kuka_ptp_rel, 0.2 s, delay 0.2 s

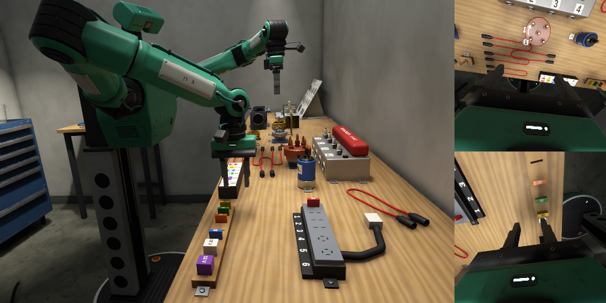R joints -35 118 19 118 102 -63 -52, 475 -414 95, 0 0 -100, -100 -1 0, 44. L joints 109 18 -89 85 -72 98 -111, 588 19 297, 0 0 -100, 0 -100 0, 110. Torso joints 622. Base. Camera 580 -1149 377, -16 95 -26, 99 15 -7

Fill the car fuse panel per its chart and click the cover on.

R: PTP_REL {A1 -3.62, A2 0.67, A3 -0.13, A4 0.10, A5 -2.87, A6 3.07, A7 1.73}
L: PTP_REL {A1 0.02, A2 0.05, A3 0.01, A4 0.11, A5 0.01, A6 -0.01, A7 0.05}
